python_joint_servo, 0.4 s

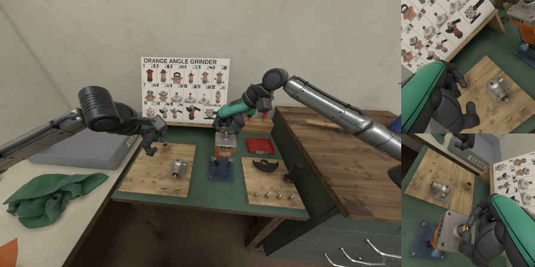R joints 80 44 -62 98 91 -73 -21, 524 -91 207, -1 -3 -100, 35 93 -3, 2, tips 18 34 106, 19 58 107, 7 45 64, -10 43 57, -22 42 52. L joints 67 57 -52 130 56 -84 48, 463 136 202, 0 0 -100, -96 27 0, 15, tips 17 -26 106, 17 -69 107, 6 -44 74, -10 -40 66, -21 -39 59. Torso joints 227. Base. Head 0 31. Camera 153 0 517, 77 0 -64, 0 -100 0
right.servo_j([1.403, 0.774, -1.080, 1.707, 1.589, -1.281, -0.361])
right.gripper.move(0.002)
right.move_thumb(0.018, 0.034, 0.106)
right.move_index(0.019, 0.058, 0.107)
right.move_middle(0.007, 0.045, 0.064)
right.move_ring(-0.010, 0.043, 0.057)
right.move_little(-0.022, 0.042, 0.052)
left.servo_j([1.170, 0.994, -0.916, 2.267, 0.972, -1.461, 0.835])
left.gripper.move(0.015)
left.move_thumb(0.017, -0.026, 0.106)
left.move_index(0.017, -0.069, 0.107)
left.move_middle(0.006, -0.044, 0.074)
left.move_ring(-0.010, -0.040, 0.066)
left.move_little(-0.021, -0.039, 0.059)
torso.move(0.227)
base.move(0.000, 0.000, 0.000)
head.move(0.000, 0.549)

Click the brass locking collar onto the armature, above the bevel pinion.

right.servo_j([1.402, 0.774, -1.080, 1.707, 1.588, -1.281, -0.361])
right.gripper.move(0.006)
right.move_thumb(0.018, 0.031, 0.106)
right.move_index(0.019, 0.061, 0.108)
right.move_ring(-0.010, 0.042, 0.058)
right.move_little(-0.022, 0.041, 0.052)
left.gripper.move(0.016)
left.move_thumb(0.017, -0.025, 0.106)
